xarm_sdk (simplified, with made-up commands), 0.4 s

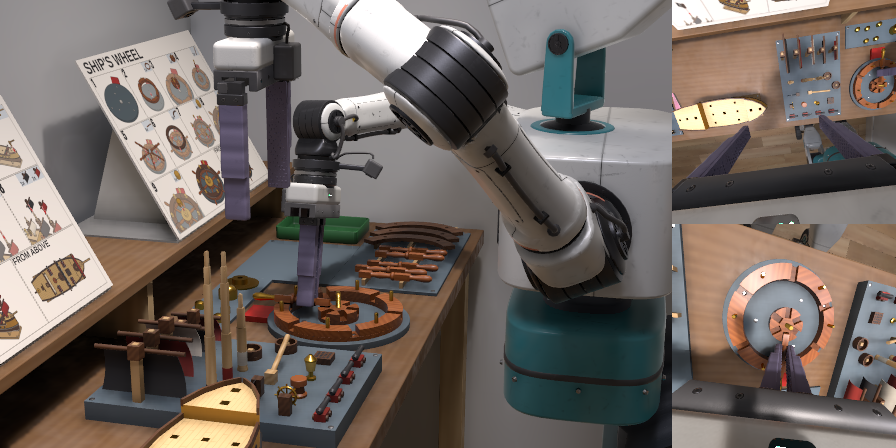R 442 -92 31, 1 26 -97, 2 97 26, 9. L 380 290 289, 0 0 -100, 0 -100 0, 128. Base. Camera 1 1392 584, 25 -93 -27, -97 -26 -1
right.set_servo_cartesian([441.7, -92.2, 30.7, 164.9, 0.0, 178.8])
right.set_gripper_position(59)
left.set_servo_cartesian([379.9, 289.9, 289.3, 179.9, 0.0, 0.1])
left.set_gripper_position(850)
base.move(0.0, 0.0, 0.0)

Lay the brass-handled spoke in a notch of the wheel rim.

right.set_servo_cartesian([441.7, -94.0, 26.9, 167.7, 0.0, 178.8])
right.set_gripper_position(0)
left.set_servo_cartesian([380.1, 289.8, 289.3, 179.9, 0.0, 0.1])
